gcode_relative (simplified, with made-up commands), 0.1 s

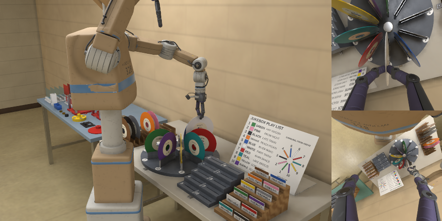R 236 57 790, 14 0 -99, 0 100 0, 126, tips 0 -74 146, 0 74 147. L 461 363 241, 2 -6 -100, -30 95 -6, 0, tips 0 6 145, 0 -7 146. Base. Camera 237 -1470 880, 1 95 -31, 100 -2 -1

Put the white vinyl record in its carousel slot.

T2 G91 G1 X0.1 Y0.3 Z-4.4
